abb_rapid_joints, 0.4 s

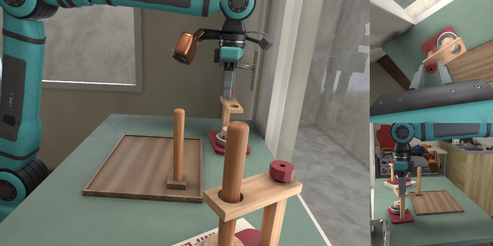R joints 0 8 87 0 85 -169, 745 -3 140, 0 0 -100, -19 -98 0, 32. Camera 695 -722 299, -9 94 -34, 99 11 4
MoveAbsJ [0.2,8.3,86.9,-0.1,84.8,-169.3], vmax, fine, tool0;
g_MoveTo 31.8;

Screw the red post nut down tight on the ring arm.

MoveAbsJ [0.2,8.2,87.1,-0.2,84.3,-167.3], vmax, fine, tool0;
g_MoveTo 20.8;
